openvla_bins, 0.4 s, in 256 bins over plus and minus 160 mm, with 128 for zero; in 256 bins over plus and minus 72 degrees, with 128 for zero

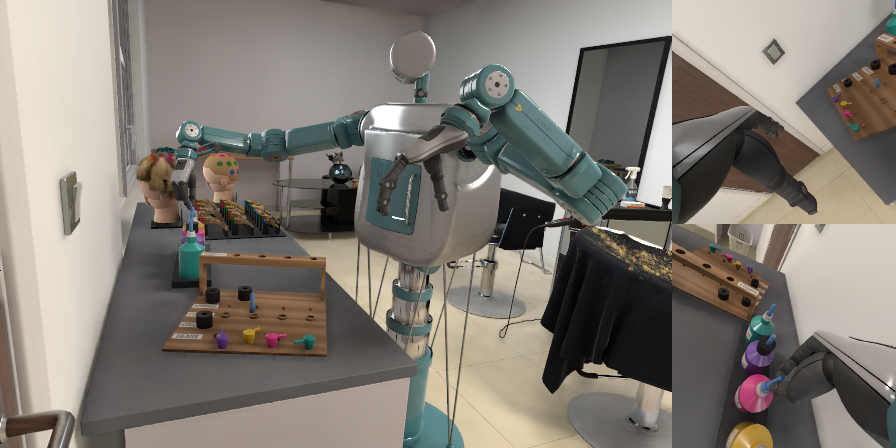R -449 -61 1345, 11 92 37, -24 39 -89, 0, tips 15 36 124, 17 55 126, 6 45 63. L 131 -31 737, -6 97 24, 93 -3 36, 96, tips 15 12 123, 21 -106 124, 4 -106 125. Base. Camera 476, 6 -97 -24

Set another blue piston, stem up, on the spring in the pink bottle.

126 130 128 128 128 128 0 128 128 128 128 128 128 128 128 128 128 128 128 128 128 128 255 128 128 128 128 128 128 128 128 128 128 128 128
